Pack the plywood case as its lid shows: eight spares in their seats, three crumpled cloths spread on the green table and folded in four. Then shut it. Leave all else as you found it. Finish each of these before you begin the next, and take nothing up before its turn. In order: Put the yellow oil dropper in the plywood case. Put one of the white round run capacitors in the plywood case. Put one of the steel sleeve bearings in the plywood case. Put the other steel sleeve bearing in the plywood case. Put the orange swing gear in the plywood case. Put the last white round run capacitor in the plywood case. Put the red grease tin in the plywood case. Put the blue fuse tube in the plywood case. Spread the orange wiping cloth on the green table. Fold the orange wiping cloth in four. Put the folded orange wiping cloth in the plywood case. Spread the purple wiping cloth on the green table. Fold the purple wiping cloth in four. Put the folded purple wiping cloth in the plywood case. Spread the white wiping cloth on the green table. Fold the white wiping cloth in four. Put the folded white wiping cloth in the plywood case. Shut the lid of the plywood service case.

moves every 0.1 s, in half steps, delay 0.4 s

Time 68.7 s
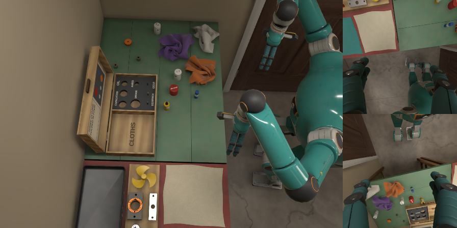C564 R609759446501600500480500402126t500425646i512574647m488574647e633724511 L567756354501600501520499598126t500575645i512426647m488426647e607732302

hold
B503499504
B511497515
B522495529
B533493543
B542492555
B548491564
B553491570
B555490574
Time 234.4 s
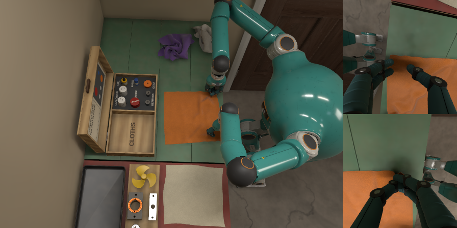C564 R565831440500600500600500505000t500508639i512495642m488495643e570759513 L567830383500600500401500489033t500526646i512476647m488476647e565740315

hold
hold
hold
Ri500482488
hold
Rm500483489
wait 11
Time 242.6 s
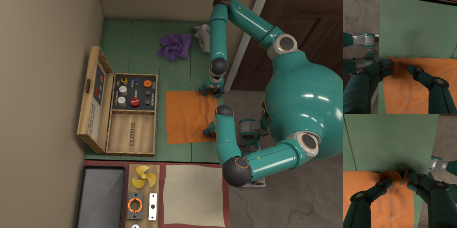C564 R563835439501600500600499506035t500474645i512527646m488525646e569762512 L564835384502600500400502493035t500526645i512474646m488474646e563745316

R499506502t500526491i500479494m500480494 Lt500476492i500518495m500519495
R499504502t500522491i500481494m500481494 Lt500479492i500517495m500517495
R500502500t500511497i500489498m500489498 L500504500t500489497i500510498m500510498
R500504500t500500502i500497501m500497501 Lt500500502i500503501m500503501
R500506500t500497503i500500501m500500502 L500504500t500504504i500499502m500499502
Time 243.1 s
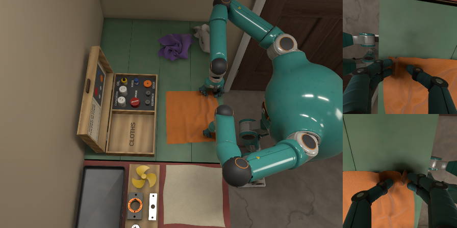C564 R563835439502600500600498506013t500487641i512517643m488516643e569762512 L564836383502600500400502493014t500514641i512483644m488483644e562745316

R500506500t500496503i500501501m500501502 L500506500t500505504i500498502m500498502
R500508500t500495503i500502502m500502502 Lt500505503i500497502
Rt500496503m500503503 Lm500497503
Rt500494503i500504502m500506503 Lt500507503i500495503m500495503
R499506502t500490503i500508502m500510503 Lt500511503i500491503m500491503
Rt500487503i500510502m500512503 L500506500t500513504i500489503m500488503
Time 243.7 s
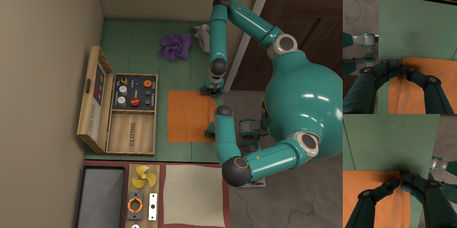C564 R563836439501600500600499506002t500491641i512511644m488509643e569762512 L564836383502600500400502493001t500509642i512490643m488490643e562745316

Rt500488503i500510502m500512503 Lt500513503i500488503m500488503
Rt500489503i500508502m500512503 Lt500512503i500489502m500489502
R502508501t500490503i500507502m500511503 L500508497t500511503i500491502m500490502
R502508501t500491503i500506502m500511503 L500508497t500509503i500492502
R500508500t500495502i500503501m500506502 L500506497t500505501i500496501m500496501
R500508500t500505499i500496499m500497500 Lt500495499i500505499m500505499
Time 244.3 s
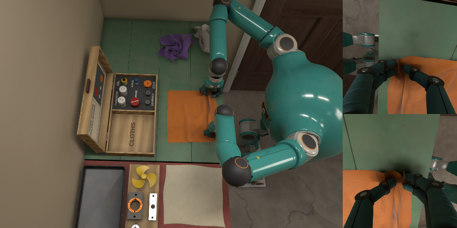C564 R563835439501600500600499506018t500482644i512519645m488516645e569762512 L564836384502600500400502493018t500518644i512483645m488483645e562745316

Rt500513496i500489497m500490498 Lt500485495i500513497m500513497
R500506503t500520492i500483494m500484495 Lt500476490i500520493m500520493
R499504502t500520491i500484494m500484494 Lt500476489i500520493m500520493
R500504500t500511496i500490497m500490497 Lt500487494i500512496m500513496
Rt500503500i500496500m500497500 L502502501t500495499i500505499m500506499
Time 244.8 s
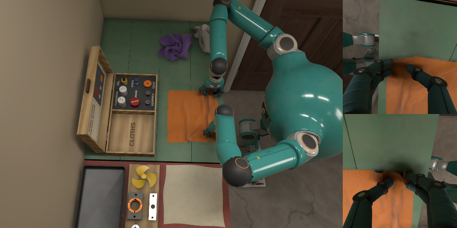C564 R563835439501600500600499506024t500480645i512521646m488520646e569762512 L564835383502600500400502493024t500520644i512479646m488479646e563745316

R500504500t500499502i500498501m500500502 L500504500t500500502i500502501m500503501
R500506500t500497502i500500501m500501502 L500506500t500502502i500500501m500500501
R500508500t500497502i500501501m500502502 Lt500503502i500499501m500499501
Rt500497502m500503502 Lt500503502i500498501m500499501
R500506500t500496502i500503501m500504502 Lt500504502i500497502m500497502
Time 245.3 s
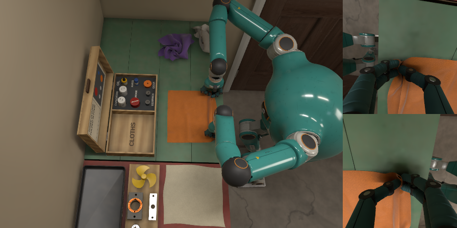C564 R563836439501600500600499506000t500493641i512510644m488508643e569762512 L564836383502600500400502493000t500506640i512491643m488491643e562745316

Rt500493503i500505502m500507503 Lt500507503i500494503m500494503
Rt500491503i500506502m500508503 Lt500509504i500492503m500492503
Rt500491503i500506502m500509503 L500506500t500510504i500492503m500492503
Rt500491503i500506502m500509503 Lt500510504i500491503m500491503
Rt500494503i500504502m500506503 Lt500508503i500494502m500494502
R499508502t500502500i500498500m500499501 L500508497t500508503i500495502m500495502
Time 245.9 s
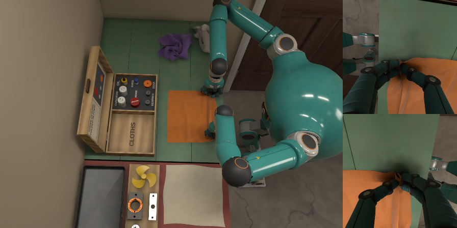C564 R563835439501600500600499506005t500489643i512512645m488510644e569762512 L564836383502600500400502493003t500510643i512490644m488490644e562745316

R499506502t500509497i500492498m500493498 L500508497i500496502m500496502
Rt500515494i500487496m500489496 Lt500507503
R499506502t500515493i500487495m500488496 L501506498t500503502i500500501m500500501
Rt500511495 Lt500494498i500505498m500505498
R500506500t500507497i500493497m500494498 Lt500484493i500513495m500512495
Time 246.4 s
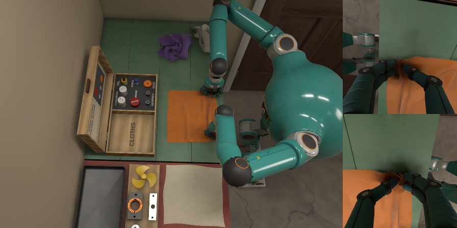C564 R563835439501600500600499506007t500488643i512513645m488511645e569762512 L564835384502600500400502493013t500515645i512485646m488485646e563745316

Rt500505499i500495499m500496500 L498506499t500481491i500515494m500515494
Rt500503500i500497500m500498500 Lt500488494i500510496m500510496
Rt500501500i500498500m500499500 L500504500t500494498i500505499m500506499
Rt500500501i500499500m500500501 Lt500497500i500502500m500503500
R500506500t500499501i500500501m500501501 L500506500t500500501i500500501m500501501
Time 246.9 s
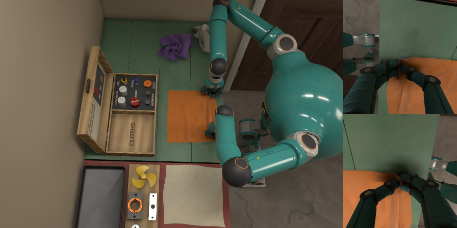C564 R563836439501600500600499506000t500493642i512509644m488507644e569762512 L564836383502600500400502493000t500506642i512492644m488491644e562745316

Rm500500501 Lt500498500i500501500m500501500
Rt500502500i500498500m500499501 Lm500502500
Rt500504499i500497499m500498500 L498506499t500496499i500502500m500503500
Rt500509496i500492497m500493498 Lt500491496i500507498m500507498
Rt500515492i500487494m500488495 Lt500485492i500512495m500512495
R499506502t500524485i500479490m500481490 Lt500475484i500519490m500520490
Rt500526483i500478488m500479489 Lt500474483i500520489m500521489
Li500520489
Lt500475483
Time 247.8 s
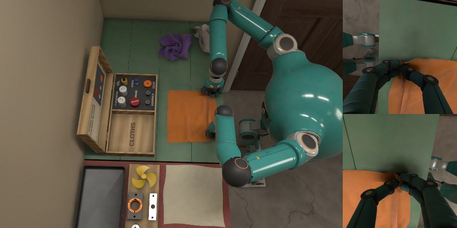C564 R563835439501600500600499506000t500493643i512507645m488506644e569762512 L564836383502600500400502493000t500506643i512494644m488493644e562745316

R500506500
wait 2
R497500500 L496498499
R494492501501502498500 L493490500500500497500
R490482500501502496500m500479489 L490480500m500521489
R488474499 L487474501500502497500
R487474501501500496500 L484472498501502496500
R486474500501500496500 L483472500501500496500
R483476500501502496500 L480476501499500494500
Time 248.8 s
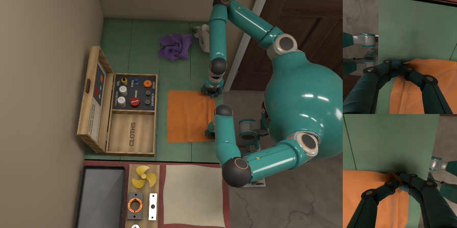C564 R562834439502600500600498505000t500494643i512507645m488506644e569761512 L563835383504600500400504493000t500505643i512495644m488493644e563745316

R482478502500502493500 L478478499499502494500
R480482501500502493500 L476480500500502493500
R481482499500500493500 L476480500500502493500
R478482499500500493500 L474482499500502493500
R477484501500502493500 L473484500500502493500
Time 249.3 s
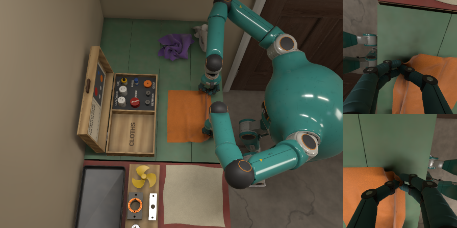C564 R559827439507600500600493504000t500494643i512507645m488506644e569759511 L559827383508600500400507494000t500505643i512495644m488493644e564743314

R477488501500502493500 L470486501500502493500
R476490500500502493500 L470488501500502493500
R476490500501502491500 L470492501499500492500
R476492500500502490500e492498487 L471494499499500492500
R474494502501502491500e492496487 L468494500501502491500e492504514
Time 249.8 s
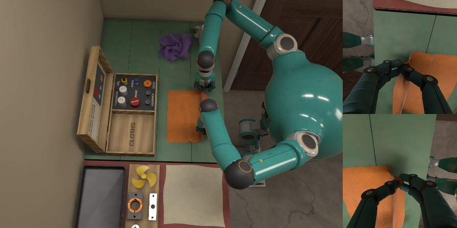C564 R553823439514599500599486503000t500494643i512507645m488506644e568759510 L552822383514599500401514496000t500505643i512495644m488493644e564744315

R474496502501502491500 L468494500501502491500
R474498499500500493500 L468496500499502492500
R476500500499502492500 L467502499499502492500
R474502502500502490500 L467504501501502491500
R474504502501502491500 L468504500501502491500
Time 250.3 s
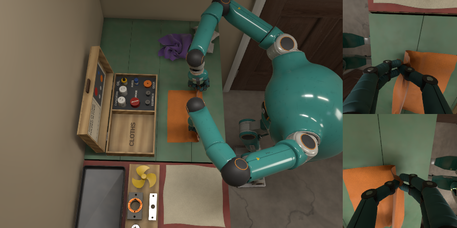C564 R547820439522598500598478502000t500494643i512507645m488506644e565759506 L544820383522597501403522497000t500505643i512495644m488493644e561746318

R474508499501502491500 L468506500500502493500
R476510500501502491500 L468508500500502493500
R476510500500502493500 L470512501499502492500
R477512501500500493500 L471514499499502492500
R479516502500500493500 L473518500500502493500
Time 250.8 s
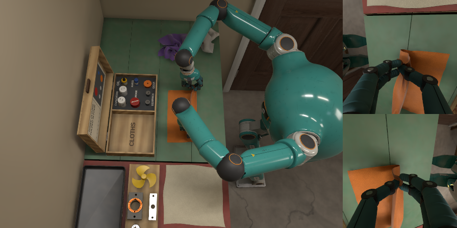C564 R540820439530595500595470500000t500494643i512507645m488506644e562761501 L536820383530595500405530499000t500505643i512495644m488493644e558750323

R480518501500502493500 L476520500502502494500
R481520499502502494500 L477522501499502494500
R483522500501500496500e491508481 L478524499499500494500
R486524500501500496500 L481526499501500496500
R487524501 L486528500
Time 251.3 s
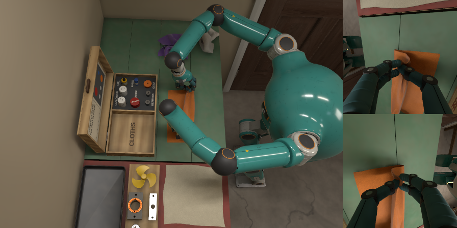C564 R534824439537593500593463499000t500494643i512507645m488506644e559765496 L528824383537593500407537500000t500505643i512495644m488493644e554756329

R492522501500502497500 L488524499500502497500
R494514501 L492516501
R497508500
L500502500
R500500500501500498500
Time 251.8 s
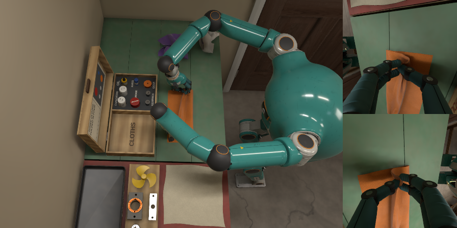C564 R530830439541591500591459498000t500494643i512507645m488506644e557769492 L523831383541591499409541501000t500505643i512495644m488493644e552762334

hold
hold
hold
hold
hold
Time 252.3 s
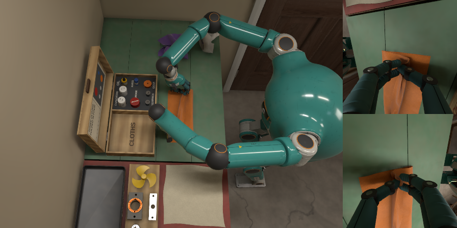C564 R529831439542591500591458498000t500494643i512507645m488506644e557769492 L522832383542591499409542502000t500505642i512495644m488493644e552763335

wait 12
R503494500 L503494500
R508488499 L507486500
R513480499 L512478501
R514476500 L513476499501498498500
R516476499 L516474499
R516476499499498502500 L516476499
R517478500 L517476500499500502500
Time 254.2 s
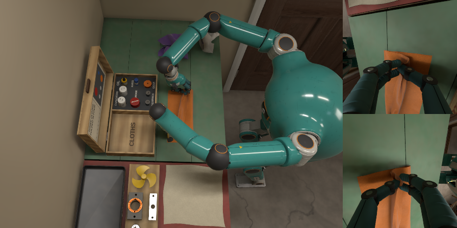C564 R531829439542591500591458498000t500494643i512507645m488506644e557768493 L524830383542591499409542502000t500505642i512495644m488493644e552761334

R520482499499500504500 L522478501499500504500
R524486497499500509500 L527484500501500508500
R526488498499500512500e514476525 L528488498501500513500e506488477
R526490498501500513500 L528488498501500513500e517470473
R524492500501500513500 L527488500501500513500
